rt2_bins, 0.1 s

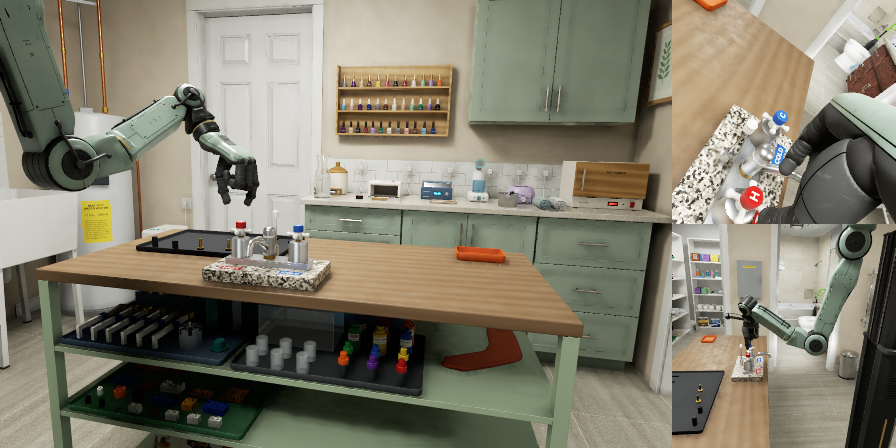R 515 -169 1018, 1 0 -100, 5 -100 0, 23, tips 20 27 149, 20 85 150, 8 52 90, -13 48 79. Base. Camera -400 -786 1143, 92 35 -17, 36 -93 2

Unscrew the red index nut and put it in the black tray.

0 129 128 118 128 128 116 216 127 124 129 127 132 129 128 128 128 128 128 128 128 128 128
